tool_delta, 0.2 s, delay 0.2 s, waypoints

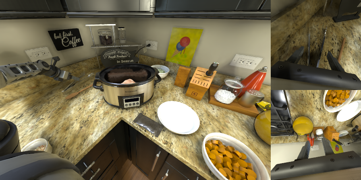R 464 152 64, 15 71 69, -98 0 21, 40. L -454 366 610, 17 71 69, 95 6 -29, 78. Base. Head 28 38. Camera 436, 0 62 79, 100 0 0

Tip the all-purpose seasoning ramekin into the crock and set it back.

R500500501 L543520485511506568500 B500500500
